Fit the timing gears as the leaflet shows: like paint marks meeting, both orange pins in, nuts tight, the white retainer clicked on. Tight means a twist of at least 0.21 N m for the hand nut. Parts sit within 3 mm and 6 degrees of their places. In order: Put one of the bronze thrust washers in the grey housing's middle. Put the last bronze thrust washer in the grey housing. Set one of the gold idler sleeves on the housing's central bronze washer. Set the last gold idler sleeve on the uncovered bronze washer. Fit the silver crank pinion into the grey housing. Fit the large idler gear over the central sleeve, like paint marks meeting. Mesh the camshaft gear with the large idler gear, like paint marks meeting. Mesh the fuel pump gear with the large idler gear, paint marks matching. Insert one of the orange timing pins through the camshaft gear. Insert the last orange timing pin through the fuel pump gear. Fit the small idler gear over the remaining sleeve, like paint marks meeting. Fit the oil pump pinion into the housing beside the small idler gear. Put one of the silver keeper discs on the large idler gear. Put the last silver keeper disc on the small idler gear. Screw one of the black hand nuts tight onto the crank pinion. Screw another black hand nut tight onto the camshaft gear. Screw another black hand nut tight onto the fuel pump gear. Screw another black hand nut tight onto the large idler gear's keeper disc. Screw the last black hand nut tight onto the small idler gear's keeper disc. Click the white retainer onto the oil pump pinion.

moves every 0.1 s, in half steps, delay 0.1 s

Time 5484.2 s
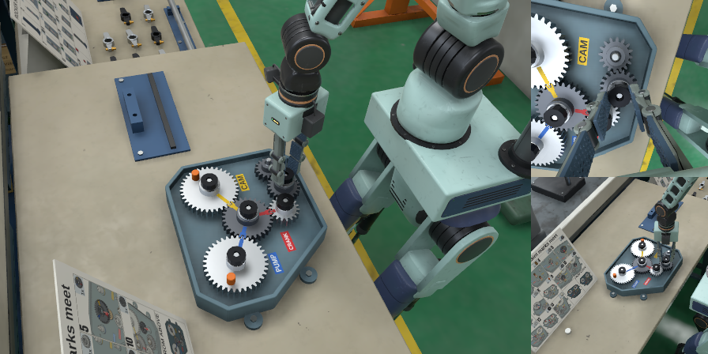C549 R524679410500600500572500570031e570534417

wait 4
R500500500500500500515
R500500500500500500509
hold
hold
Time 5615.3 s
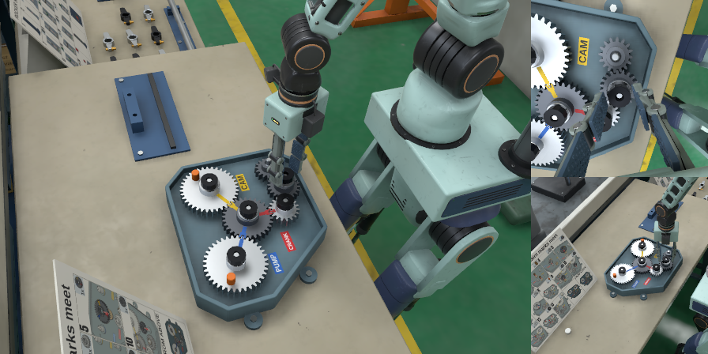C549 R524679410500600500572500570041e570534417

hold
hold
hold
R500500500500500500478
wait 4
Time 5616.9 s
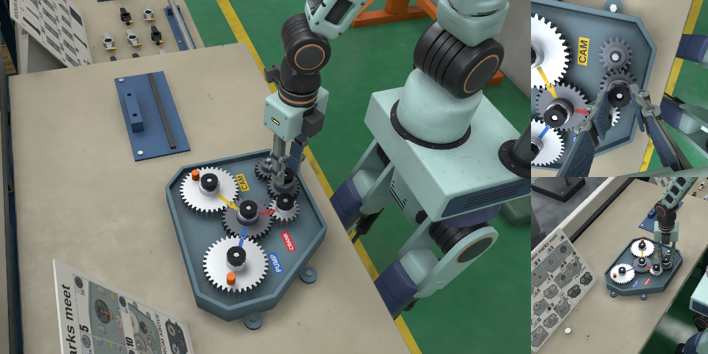C549 R524679410500600500572500570031e570534417

hold
hold
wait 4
R500500500500500500478
hold
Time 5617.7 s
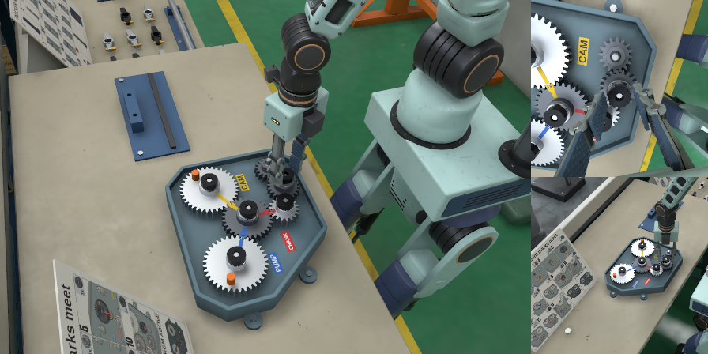C549 R524679410500600500572500570041e570534417

hold
hold
hold
hold
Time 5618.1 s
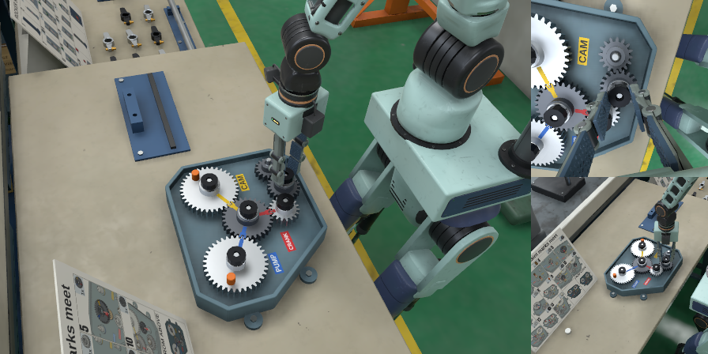C549 R524679410500600500572500570032e570534417

hold
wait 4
R500500500500500500514
R500500500500500500509
hold
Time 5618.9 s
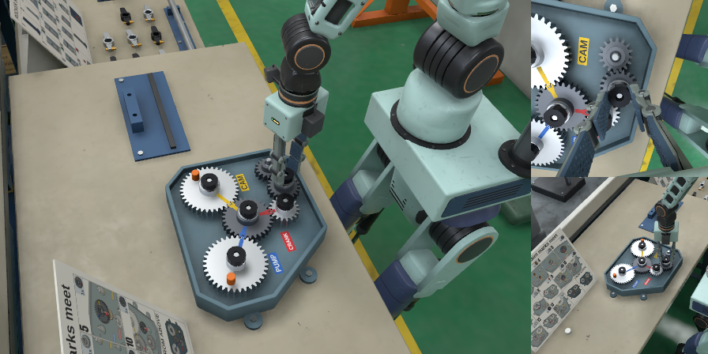C549 R524679410500600500572500570035e570534417

hold
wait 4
R500500500500500500478
hold
hold
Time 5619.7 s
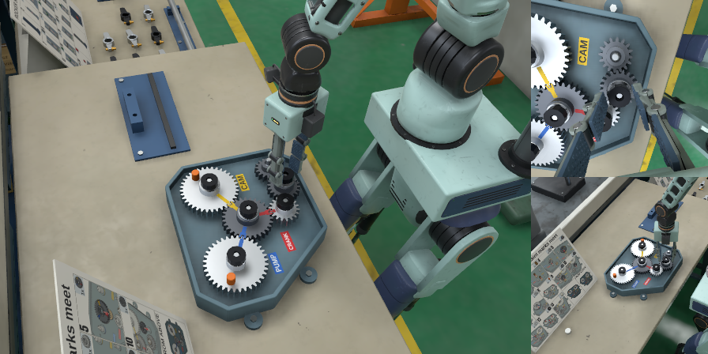C549 R524679410500600500572500570038e570534417

hold
hold
hold
hold
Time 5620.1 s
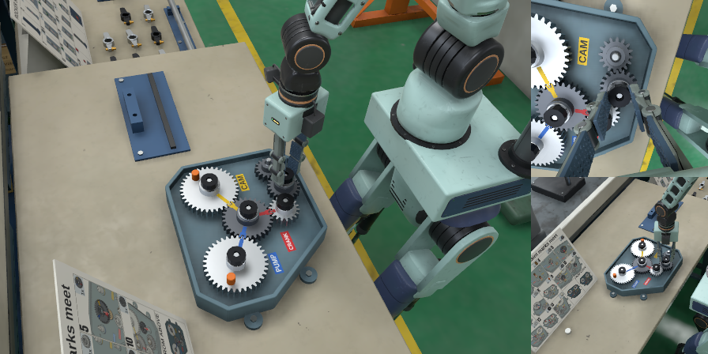C549 R524679410500600500572500570031e570534417

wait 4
R500500500500500500514
R500500500500500500509
hold
hold
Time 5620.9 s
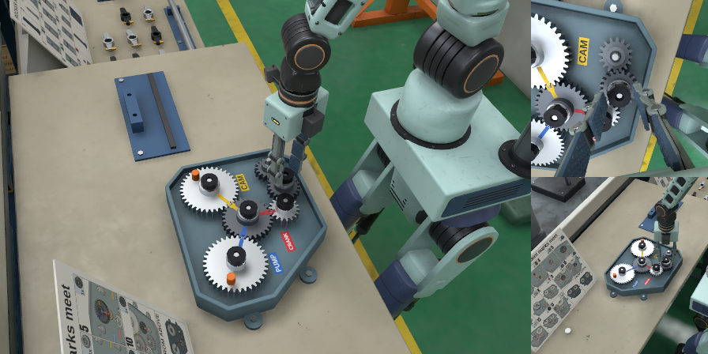C549 R524679410500600500572500570040e570534417

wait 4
R500500500500500500478
hold
hold
hold
